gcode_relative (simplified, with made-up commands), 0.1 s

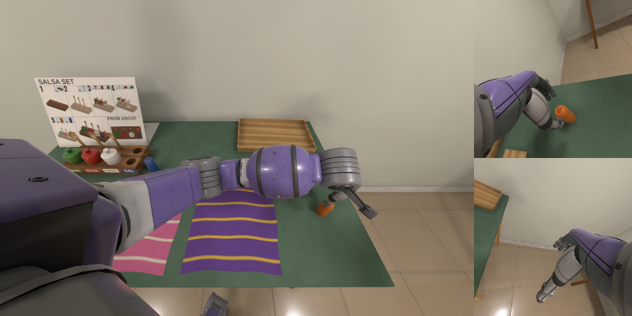R 458 -440 313, 0 0 -100, 100 0 0, 96, tips 15 -12 123, 21 106 124, 4 106 125, -13 107 122. L 476 -115 99, 0 0 -100, -85 53 0, 50, tips 15 -14 124, 24 -79 125, 6 -79 126, -10 -40 66. Base. Head 28 48. Camera 138 37 535, 59 31 -74, 47 -88 0

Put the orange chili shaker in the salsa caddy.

T2 G91 G1 X0.3 Y0.0 Z-5.1 A0.0 B0.0 C0.0 S51.1
